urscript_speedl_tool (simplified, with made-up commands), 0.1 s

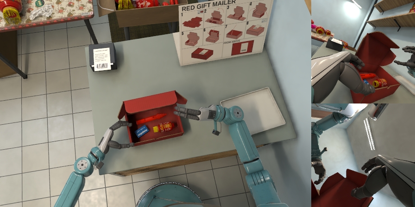R 96 958 275, -94 22 27, -30 -90 -31, 67, tips 15 6 124, 21 88 125, 4 88 125. L -108 1064 201, 94 31 17, 14 12 -98, 67, tips 15 -6 125, 21 -88 126, 4 -88 126. Base. Camera 1952, 0 95 30, 100 0 0

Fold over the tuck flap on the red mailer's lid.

right: speedl(in_tool([-0.020, -0.017, -0.079, 0.11, 0.27, 0.64]), a=5)
right: rq_move(75)
right: set_thumb([0.000, 0.000, 0.000])
right: set_index([0.000, 0.000, 0.000])
right: set_middle([0.000, 0.000, 0.000])
left: speedl(in_tool([0.009, 0.102, -0.143, 0.21, -0.03, 0.22]), a=5)
left: rq_move(76)
left: set_thumb([0.000, 0.000, 0.000])
left: set_index([0.000, 0.000, 0.000])
left: set_middle([0.000, 0.000, 0.000])
set_base([0.000, 0.000, 0.00])
